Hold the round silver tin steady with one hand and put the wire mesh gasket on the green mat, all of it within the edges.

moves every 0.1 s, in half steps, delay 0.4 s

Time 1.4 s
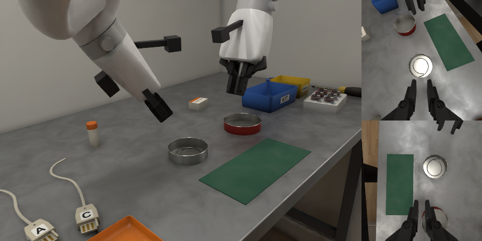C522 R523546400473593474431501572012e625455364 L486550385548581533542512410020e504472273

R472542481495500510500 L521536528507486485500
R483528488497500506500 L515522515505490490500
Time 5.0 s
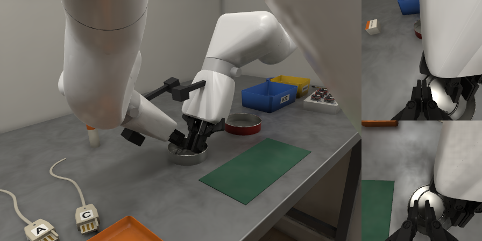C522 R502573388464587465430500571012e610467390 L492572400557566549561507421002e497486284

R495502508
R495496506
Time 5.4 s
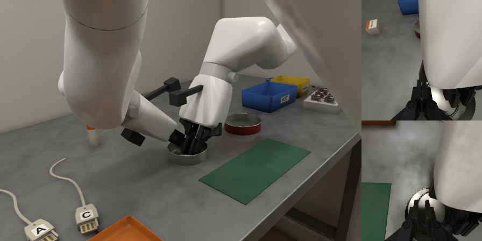C522 R500574388464586465430499571012e609468391 L492572400557566549561507421002e497486284

R513496487
R511506487
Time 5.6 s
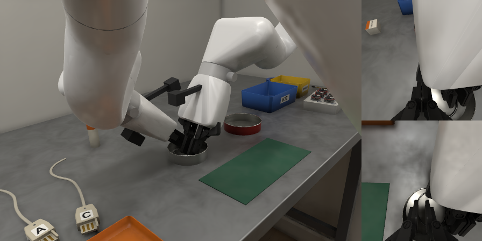C522 R500574389464587465430499571013e608468391 L492572400557566549561507421002e497486284

R504512496
R498512500
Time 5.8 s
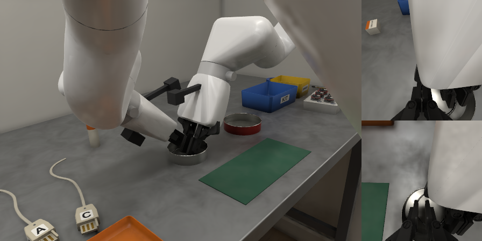C522 R500573389464587465430500571012e609468391 L492572400557566549561507421002e497486284

R500510498
hold
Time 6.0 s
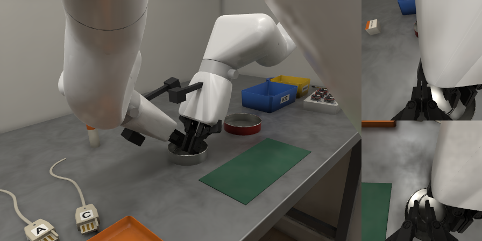C522 R501573387464587465430499571012e610467390 L492572400557566549561507421002e497486284

hold
hold
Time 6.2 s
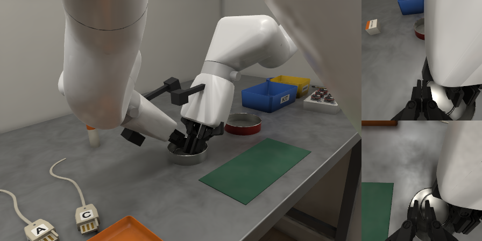C522 R501574387464587465430499572012e609467390 L492572400557566549561507421002e497486284

hold
L502500500
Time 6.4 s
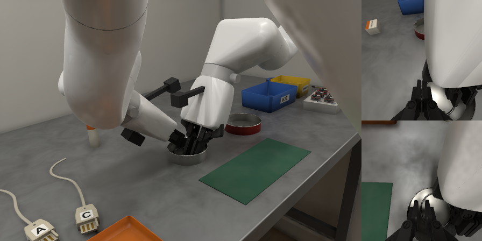C522 R501575387464587465430499571012e609467390 L492572400557566549561507421002e497486284

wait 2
R500504500500500500494
R500504500500500500494
R500504500500500500490
hold
R504494504
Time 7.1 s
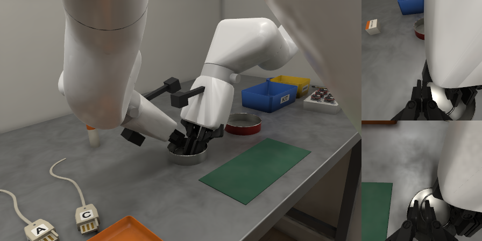C522 R501575387464587465430499571012e609467390 L492572400557566549561507421002e497485284

R507480509
R511460511
